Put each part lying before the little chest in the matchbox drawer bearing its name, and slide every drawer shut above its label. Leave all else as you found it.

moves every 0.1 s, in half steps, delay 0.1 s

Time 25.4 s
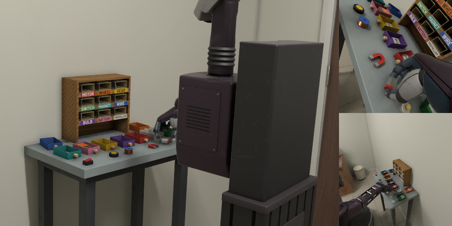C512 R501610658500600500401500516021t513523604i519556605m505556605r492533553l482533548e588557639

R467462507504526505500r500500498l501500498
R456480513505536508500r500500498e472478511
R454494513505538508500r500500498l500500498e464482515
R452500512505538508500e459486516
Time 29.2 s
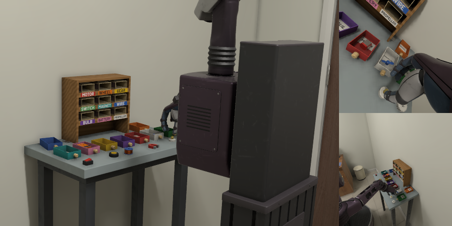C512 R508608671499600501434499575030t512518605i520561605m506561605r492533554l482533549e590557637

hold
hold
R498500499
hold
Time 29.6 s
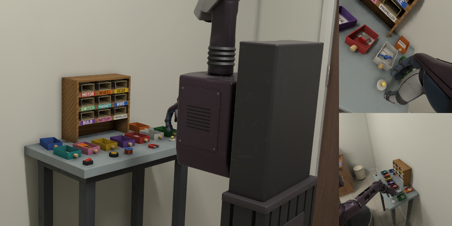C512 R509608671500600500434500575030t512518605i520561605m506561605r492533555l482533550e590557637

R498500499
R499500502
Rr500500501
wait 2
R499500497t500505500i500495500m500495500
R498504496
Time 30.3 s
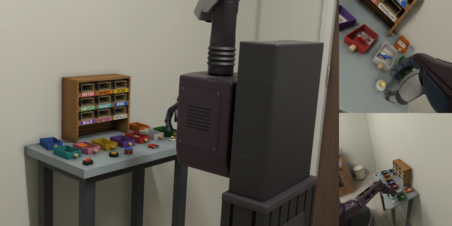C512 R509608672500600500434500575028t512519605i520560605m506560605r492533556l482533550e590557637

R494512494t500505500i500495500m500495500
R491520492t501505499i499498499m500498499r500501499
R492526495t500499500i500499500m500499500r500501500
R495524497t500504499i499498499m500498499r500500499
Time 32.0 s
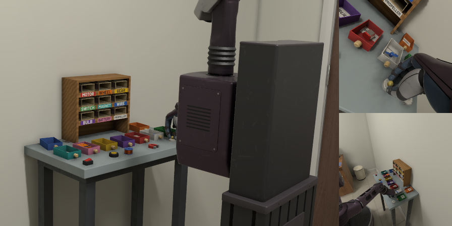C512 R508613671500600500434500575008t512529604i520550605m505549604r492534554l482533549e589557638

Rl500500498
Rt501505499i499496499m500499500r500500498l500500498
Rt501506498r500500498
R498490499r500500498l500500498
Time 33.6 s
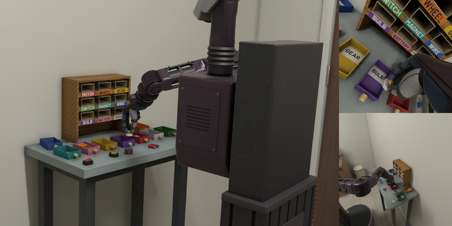C512 R467606653500600500434500575004t512531604i520549606m505546604r492536547l482535543e548545646

R480498487i499496499r500499502l501499502
Rt502504499m500501500r500499502
hold
Rt502503499i499497499r500500501l500500501
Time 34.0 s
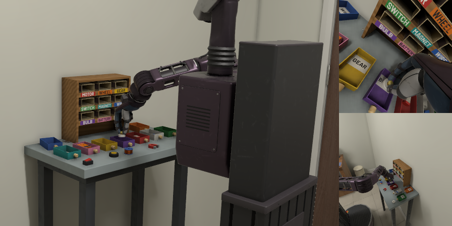C512 R465606652500600500434500575005t513530605i520549606m505547605r492535550l482534545e546545646

Rt501502499m500501500r500500501l500499502
Rt501501499r500500502
Ri500498499
Rt501503499i500497499r500500502l500500501
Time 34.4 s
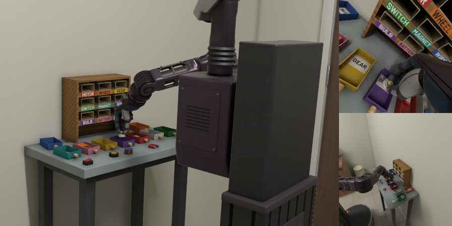C512 R465606652500600500434500575006t513529604i520549606m505548605r492535552l482533547e546545646

Rt501505499m500499500r500500501
Rr500500499
Ri499497499l500500499
Ri499496499
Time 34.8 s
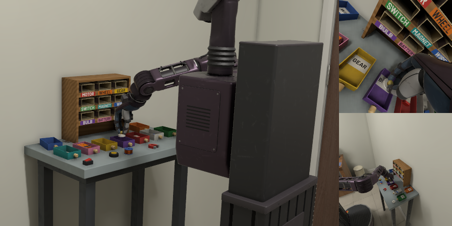C512 R465606652500600500434500575005t513530604i520549606m505547605r492535551l482533547e546545646

hold
R501512498
R501526498
R501532498
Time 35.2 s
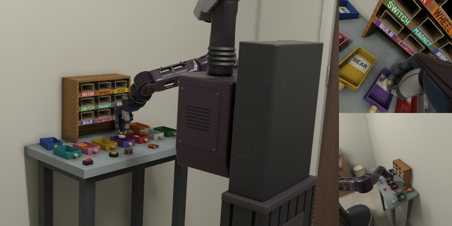C512 R465609652500600500434500575005t513530604i520549606m505547605r492534551l482533547e545546646

R499530497
R499518497t501503499
hold
Ri499497499
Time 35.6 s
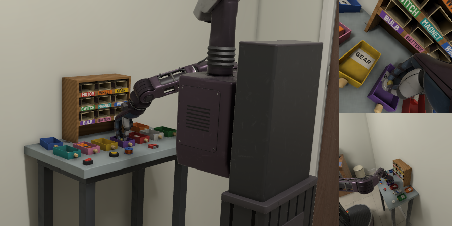C512 R465612652500600500434500575005t513530604i520549606m505547605r492534551l482533547e545549646

Rr500500501
Rt501504499
Rt501502500i500498500
R499500497t500499500i501500500r500500499
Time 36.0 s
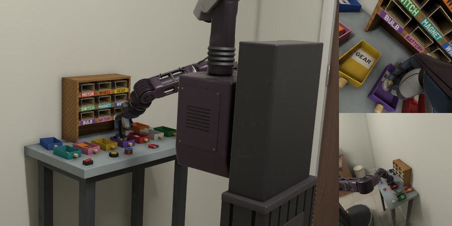C512 R465612652500600500434500575006t513530604i520549606m505547605r492534552l482533547e545549646

Rt500498500i500502500m500502500r500500499
Rt500496500i500504500m500505500
R501486491t500490500i499511499m500511500r500500501l500500501
R498462480500498500500m500510500r500500502
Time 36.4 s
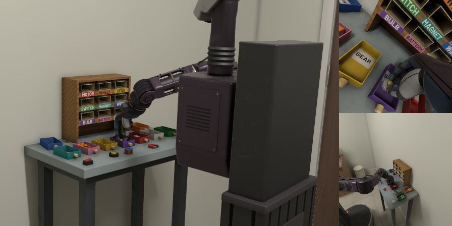C512 R465612651500600500434500575016t513525604i520554606m505552604r492534551l482533547e545548646

R498456451m500507501r500499502l501499502e496472495
R495474414500498500500i500502500r500499502e478474493
R493496387501498498500r500500502e456484491
R491504376500496500500m500501500l500500501e439480485
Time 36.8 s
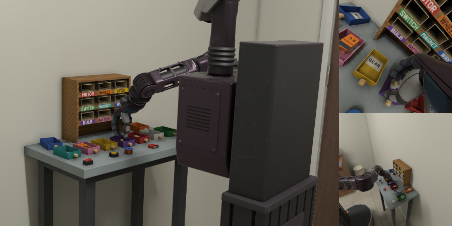C512 R464607634500600500433500574028t512519604i520560605m505559605r492534554l482532549e541544645

R493506384500496500500e432462476
R496504402e432454469
R497502434r500500501l500501501
R498500466
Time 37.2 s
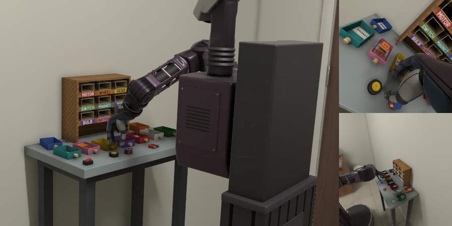C512 R463607618500600501432499573029t512519604i520560605m505560605r492534555l482532550e528537640

hold
hold
hold
R496516495t500496500i500504500m500504500
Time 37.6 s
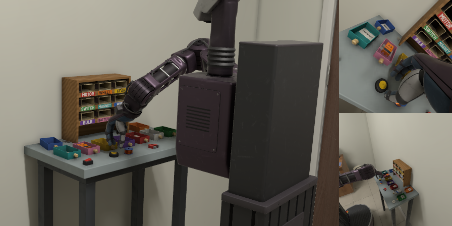C512 R463608617500600500432500573029t512519604i520560605m505560605r492534556l482533550e527537640

R494532491
R494538491
R496532495
R499518497
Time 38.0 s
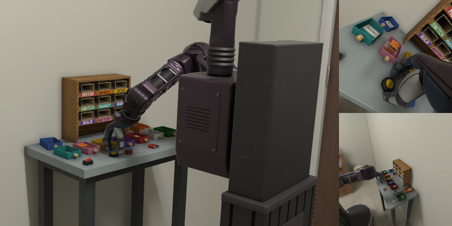C512 R462614616500600500432500573036t512515604i520564605m505564605r492534556l482533550e524541640

hold
hold
R499500497t500506500i500495500m500495500
hold
Ri500495500m500495500
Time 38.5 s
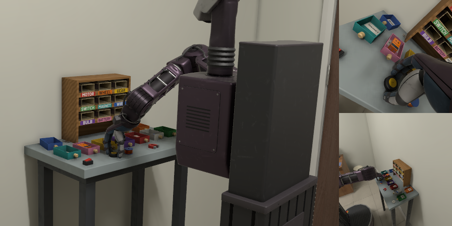C512 R462615616500600500432500573029t512518604i520561605m505560605r492534556l482533550e524542640

Rt500504500i500495500m500495500
R500502500t500504500i500495500m500495500
Rt501500500i500499500m500499500
Rt501506499i499498499m500499499r500500499l500500499
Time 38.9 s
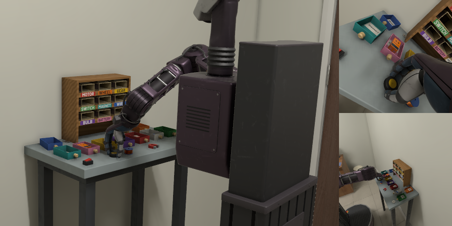C512 R462615616500600500432500573025t512519605i520557606m505557606r492534556l482533550e524542640

R501498498t501511497i499496498m500497498r500500497l500500498
R501478498
R501456503i500495499m500495499r500500498l501500498e515466498
R510450530502502501500t500509498r500500498l501500498e539466506
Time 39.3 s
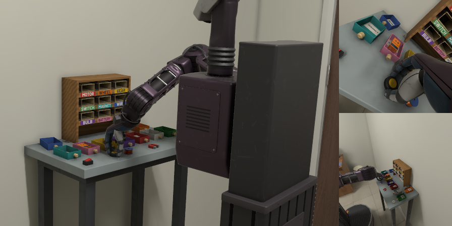C512 R462611616500600500432500573024t513521604i520558605m505557605r492534553l482533548e525539640

R521458561505506503500i499494499r500500498e561474512
R530474588507510504500r500500498l500500498
R532490599507512504500
R533500604508512503500r499500498l500500498
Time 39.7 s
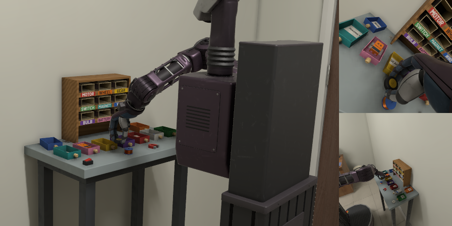C512 R466605629498600503435496576024t512521604i520557605m505557605r492534551l482533546e539537643

R534502607510512504500
R534502607508512505500r500500498l500501498
R534502607508512505500
R535502605508512505500
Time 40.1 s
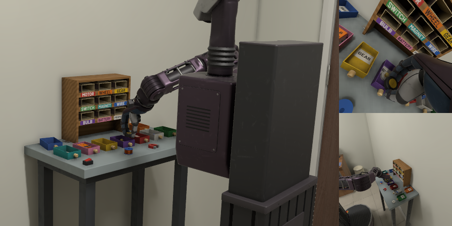C512 R473606651495600508442491581024t512521604i520557605m505557605r492534549l482534544e552542646

R535502605508512505500r500501499l500501499e552534504
R532502606510512506500e547540504
R529500608510512506500
R516500609510514506500
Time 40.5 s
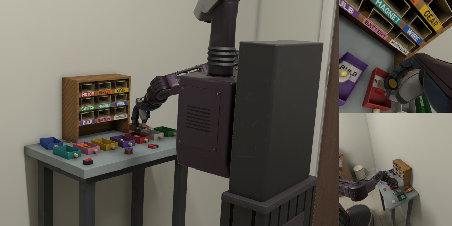C512 R479607672492599514449484584024t512521604i520557605m505557605r492535548l482535543e561549646

R501500610508514505500r499501499
R483500605508512505500
R470498599508512505500e441504503
R465498585508510505500e435502502
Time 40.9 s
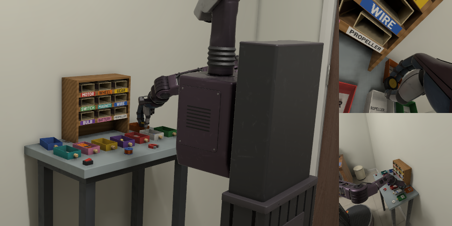C512 R478607697491597520458478588024t512521604i520557605m505557605r491535547l482535543e555550647

R470496562507508504500
R481496533
hold
hold
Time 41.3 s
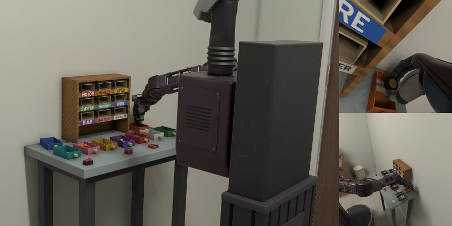C512 R475607706490597523461475589024t512521604i520557605m505557605r491535547l482535543e547551647

hold
hold
hold
R499512497
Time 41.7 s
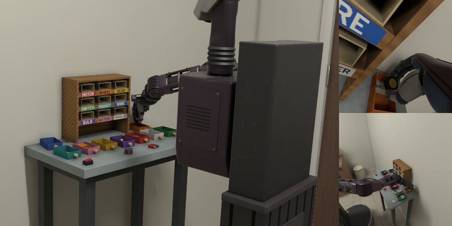C512 R474607706490597523461475589024t512521604i520557605m505557605r491535547l482535543e547551647

R499526497
R499532497
R499528497
R499516497
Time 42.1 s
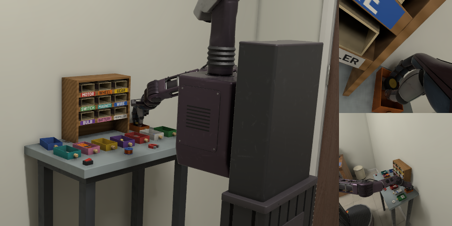C512 R474613706490597523461475589024t512521604i520557605m505557605r491535547l482535543e546554647

hold
hold
hold
R501498498t500505499i500498500m500497499
Rt499500500i500499500m500499500
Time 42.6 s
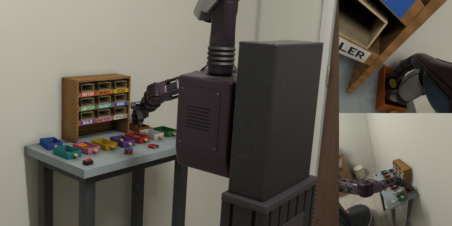C512 R474613706490597523461474589024t512521604i520558605m505557605r491535547l482535543e546554647

R501500498t500498500i500502500m500502500
R502496497t500496500i500504500m500504500
R505474496t500496500i500504500m500504500
R514452490
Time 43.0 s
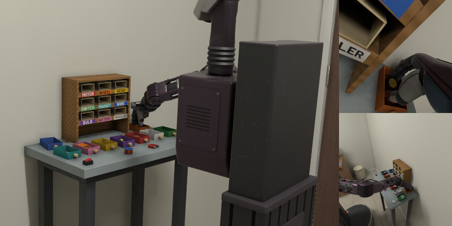C512 R475610706490597523462474589032t512517604i520562605m505561606r491535547l482535543e547554647

R540456474495502497500m500503500r500498502l500499501
R570476457489506495500i500501500r500499505l500498505e575482498
R590494448484508495500t501500500l500499503e592486492
R596502445484508495500r500500503
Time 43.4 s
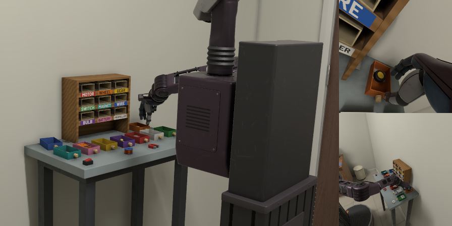C512 R489606698493598517464482592035t512516604i520563605m505563606r491534551l481533546e560550646

R597504443484506492500r500500502l501499502
R597504443484506492500l501499503
R597502443483508494500r500500502
R594504446483508494500
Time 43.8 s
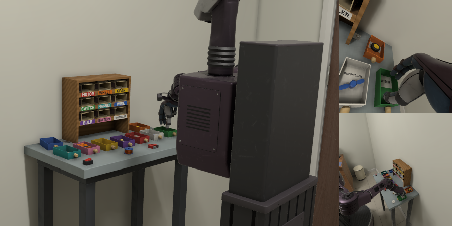C512 R506607688497600508468491594035t513516604i520563605m505564606r491534553l482533549e579553642

R580504452485506493500r500500502l500500501
R562502461489504495500l500500501
R536502478493504496500
R514500490497502498500
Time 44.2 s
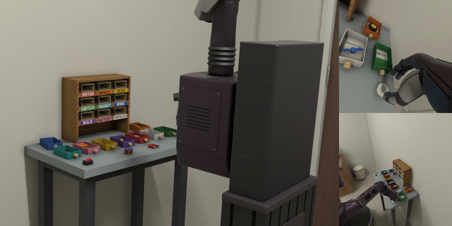C512 R519608680500600501471499596035t513516604i520563605m505564606r491534555l482533550e591557637

hold
hold
hold
R494516498
R488532500
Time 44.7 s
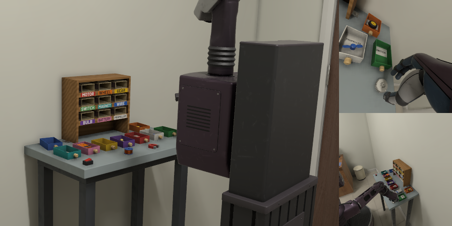C512 R519608680500600500471500596035t513516604i520563605m505564606r491534555l482533550e590557637

R489538498
R494532498
R499520497
hold
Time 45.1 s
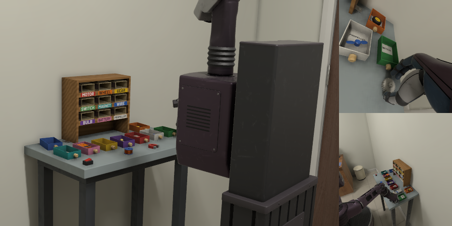C512 R517615680500600500471500596035t513516604i520563605m505563605r491534555l482533550e588557638

hold
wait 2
R498500499t500504500i500494500m500494500
R497502498
Rt500504500i500494500m500494500
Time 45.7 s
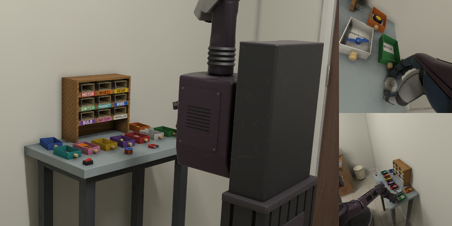C512 R517615680500600500471500596028t513518604i520559606m505559605r491534555l482533550e588557639

R499502497t500504500i500494500m500495500
R501502498i500494500m500495500
Rt500501500i499498499m500499499
Rt500505499i499496499m500498499
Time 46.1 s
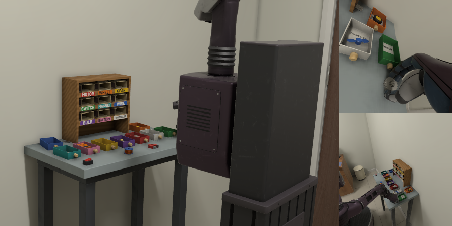C512 R517615680500600501471499596024t513519605i521556606m505556606r491534555l482533550e588557639

R499498497t501510498i499495498m500496498r500500497l501500498
R499476497
R492452495t501510498i499494499
R465448478500498500500r500500498l501500498
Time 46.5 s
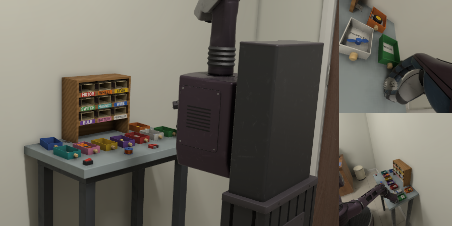C512 R517612680500600500471500596023t513520604i520555605m506556605r491534553l482533548e589557638

R432458457500494500500r500500498
R407480441500492500500
R399494436500492500500r500500498l500500498e418468529
R395502434500492500500e403468526
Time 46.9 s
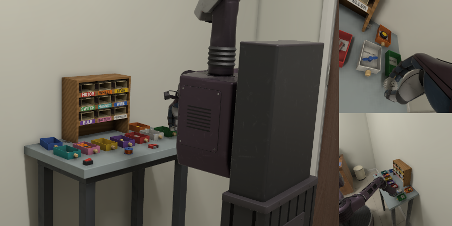C512 R504606672500600500468500595023t513520604i520555606m506556605r492534551l483533546e576552643

R396502432500492500500e399474521
R395504431500492500500r500501498l500501499e392476514
R395502431500492500500e384468504
R397502435500492500500e384470495
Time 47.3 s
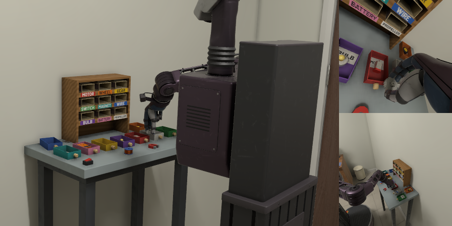C512 R480607657501600500462500593023t513520604i520555606m506556605r492535548l482533544e554546646

R398502433499492502500e384470486
R396504432499492502500r500501499l500501499e385470477
R400502434500492500500e391480471
R415500444500492500500e409494471
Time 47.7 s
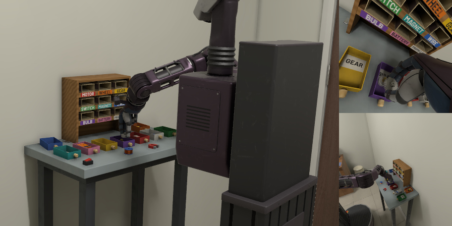C512 R462607646500600500458500591023t512520604i520555606m506556605r492535548l482534543e531540642

R433500455e434502477
R462498474e464502486
hold
R500500496
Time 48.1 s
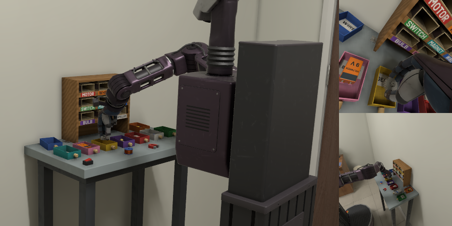C512 R451608639500600500455500590023t513520604i520555606m506556605r492536547l482535543e522541639

hold
R501500498500498500500
hold
hold
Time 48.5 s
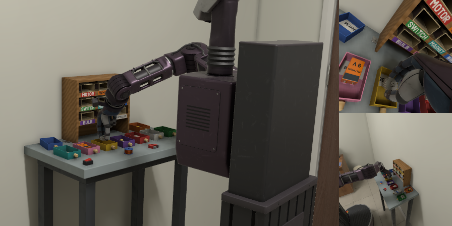C512 R451608639500600500455500589023t512520604i520555606m506556605r492536547l482535543e522541639

R499498497
R499504497
R502516497
R502526497502498501500
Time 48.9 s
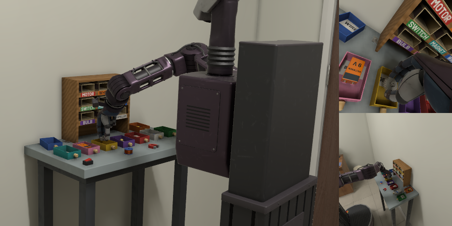C512 R451609639500600500455500589023t512520604i520555606m506556605r492536547l482535543e522542639

R502530497
R502522497
R501510498
hold
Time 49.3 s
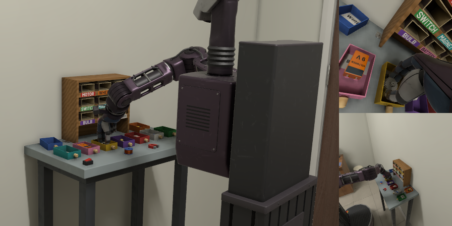C512 R451614639500600500454500589023t512520604i520555606m506556605r492536547l482535543e522544640

hold
hold
R499500497t501505499i500497499m500498500
Rt500501500i500499500m500499500
Rt500498500i500502500m500502500
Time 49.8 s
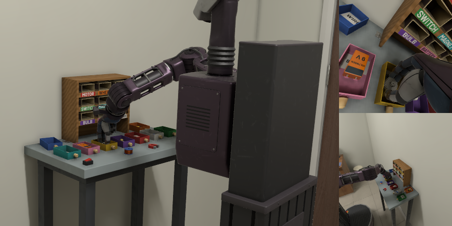C512 R451614639500600500454500589025t512519605i520556606m506556605r492536547l482535543e522544640

R500496496t500496500i500504500m500504500
R502476497t500493500i500510500m500508500r500500501l500500501
R509456494t500495500i500508500r500499504l500499503
R534458479500496500500t500499500i499504499r500499503e531462503
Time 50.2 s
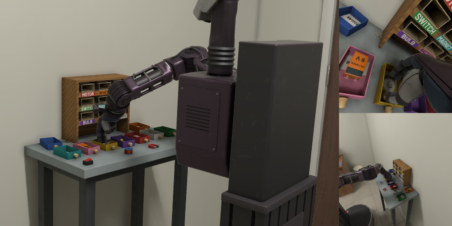C512 R452610638500600500454500589038t512513605i520564606m506563605r492535549l482534544e523542640

R561476463500490500500r500499505l501499505e544454505
R581492454500488500500e554464508
R585502452498486499500r500499504e556484512
R574506457499488497500r500500502l500500501e551496513
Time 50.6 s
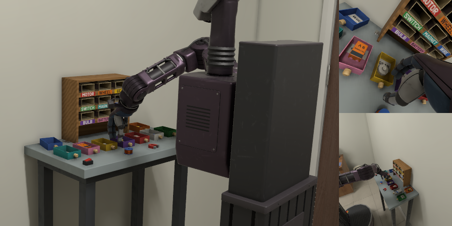C512 R467607630499600500446500584038t512514605i519565605m506564605r492534555l482533549e533536641

R559504466499492497500l500500501e539502510
R532502480e522502507
R514500490498498499500e511500502
hold
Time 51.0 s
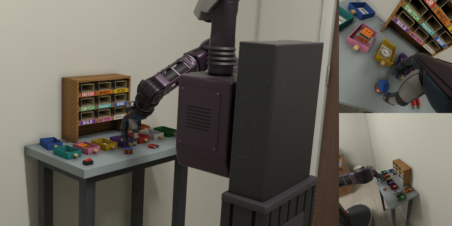C512 R473608627500600500444500583038t512514605i519565605m506564605r492534555l482533550e538536643

hold
hold
R496514495
R492528490
R494534491
